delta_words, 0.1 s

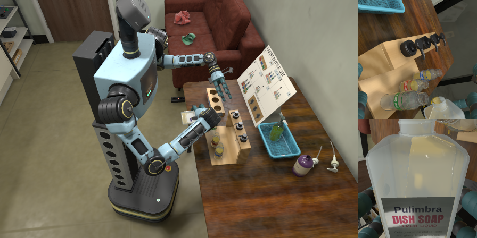R 97 968 873, -19 71 68, 15 70 -70, 58, tips 18 -37 130, 19 37 131, -19 37 131, -19 -37 131. L 245 926 983, 32 42 -85, -34 -79 -52, 112, tips 19 66 131, 19 -66 131, -19 -66 131, -19 66 131. Base. Camera 1132, 0 75 66, 100 0 0

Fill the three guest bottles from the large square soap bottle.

R right 0 close 15t500534490i500451479m500451479r500548480 L right 0 B500500500
